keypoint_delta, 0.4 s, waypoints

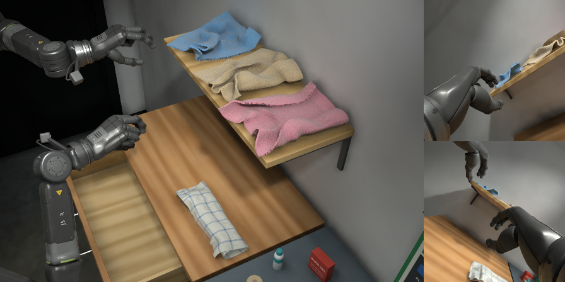R -195 772 854, 56 66 49, 50 -75 43, 31, tips 15 24 124, 24 70 126, 6 69 125, -10 40 66, -21 39 60. L -180 656 1053, 76 57 31, -53 82 -22, 40, tips 15 -19 124, 24 -74 125, 7 -74 125, -10 -40 66, -21 -39 60. Base. Camera 1771, 0 68 73, 100 1 0

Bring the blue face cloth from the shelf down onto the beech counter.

R543410513511478524498478517t500500500i500500500m500500500r500499499l500500500 L552494524507492506502489505t500500500i500500501m500500500r500500499l500500499
